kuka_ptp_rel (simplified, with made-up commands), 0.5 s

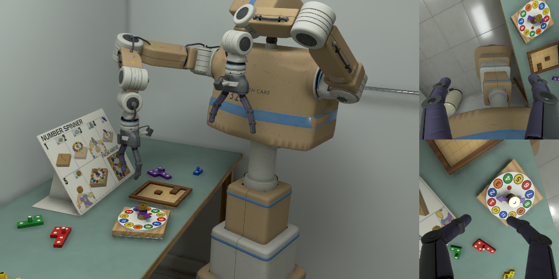R joints 103 29 -116 94 -70 9 77, 417 -252 171, 0 0 -100, 20 98 0, 59, tips 0 -38 146, 0 37 146. L joints 127 0 -88 104 -82 36 -74, 281 42 372, 0 0 -100, 0 -100 0, 126, tips 0 75 146, 0 -74 147. Torso joints 562. Base. Camera 1320 746 723, -76 -57 -31, -61 79 5

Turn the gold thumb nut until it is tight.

R: PTP_REL {A1 3.55, A2 5.71, A3 -0.58, A4 2.29, A5 -2.04, A6 1.64, A7 -3.91}
R: GRIP(59.6)
L: PTP_REL {A1 -0.05, A2 0.10, A3 -0.04, A4 0.05, A5 0.02, A6 -0.03, A7 -0.06}
